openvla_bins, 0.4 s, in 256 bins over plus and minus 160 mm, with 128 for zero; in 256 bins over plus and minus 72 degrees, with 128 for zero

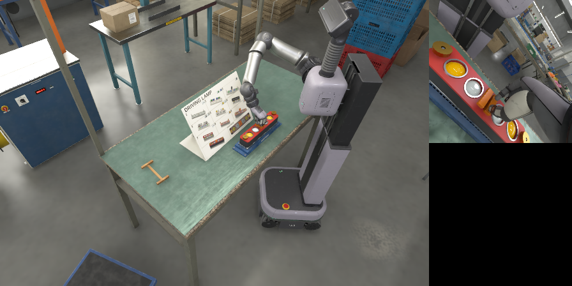R 238 -101 1477, -1 68 74, 74 50 -45, 5, tips 13 26 104, 13 51 105, 5 37 62, -8 34 55. Base. Camera 1915, 1 -68 -74

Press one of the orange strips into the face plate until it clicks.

127 125 124 128 128 128 33 128 128 128 128 128 128 128 128 128 128 128 128 128 128 128
